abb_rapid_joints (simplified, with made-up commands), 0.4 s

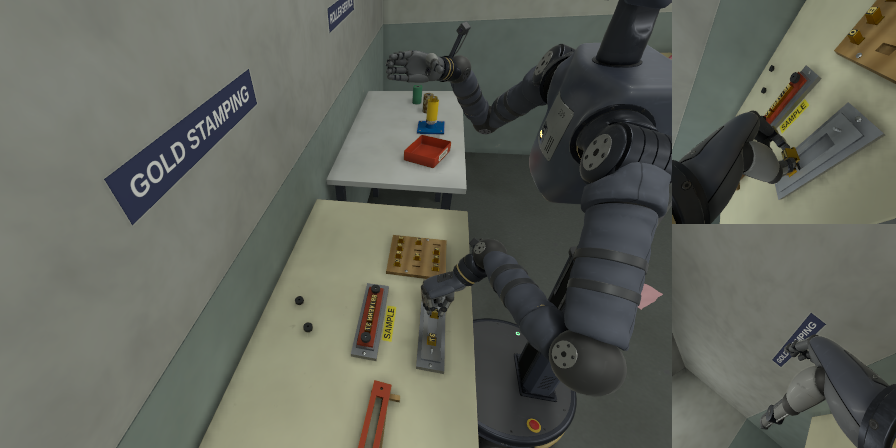R joints 24 39 -9 140 58 -33 95, 433 -82 1457, 5 98 17, 98 -9 20, 96, tips 15 -12 123, 21 106 124, 4 106 125, -13 107 122, -28 104 102. L joints 16 55 -73 129 -10 -83 73, 335 235 930, 1 27 -96, -100 2 0, 4, tips 15 -32 124, 16 -58 126, 7 -45 63, -10 -43 56, -22 -42 51. Torso joints 891. Base. Camera 396 820 1726, 23 -73 -65, -97 -23 -9
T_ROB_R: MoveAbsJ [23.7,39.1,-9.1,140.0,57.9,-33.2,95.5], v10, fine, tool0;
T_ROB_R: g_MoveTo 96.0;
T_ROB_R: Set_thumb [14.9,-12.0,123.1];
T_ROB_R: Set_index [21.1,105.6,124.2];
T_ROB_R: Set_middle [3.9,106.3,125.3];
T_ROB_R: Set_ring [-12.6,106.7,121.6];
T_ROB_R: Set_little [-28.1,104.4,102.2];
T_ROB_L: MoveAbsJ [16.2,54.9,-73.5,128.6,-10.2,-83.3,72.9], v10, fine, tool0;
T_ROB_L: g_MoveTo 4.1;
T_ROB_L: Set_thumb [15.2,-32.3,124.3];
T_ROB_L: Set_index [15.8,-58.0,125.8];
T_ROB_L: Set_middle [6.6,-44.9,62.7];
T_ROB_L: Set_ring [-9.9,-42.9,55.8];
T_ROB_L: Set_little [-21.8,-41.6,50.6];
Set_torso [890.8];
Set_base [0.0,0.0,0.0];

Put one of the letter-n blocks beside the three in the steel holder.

T_ROB_L: MoveAbsJ [15.3,58.8,-73.3,126.9,-10.3,-78.0,74.7], v80, fine, tool0;
T_ROB_L: g_MoveTo 0.0;
T_ROB_L: Set_thumb [16.1,-43.8,121.1];
T_ROB_L: Set_index [17.8,-45.9,121.8];
T_ROB_L: Set_middle [6.5,-44.5,63.4];
T_ROB_L: Set_ring [-10.0,-43.2,55.7];
T_ROB_L: Set_little [-21.3,-41.1,50.9];
Set_base [0.1,0.0,0.0];
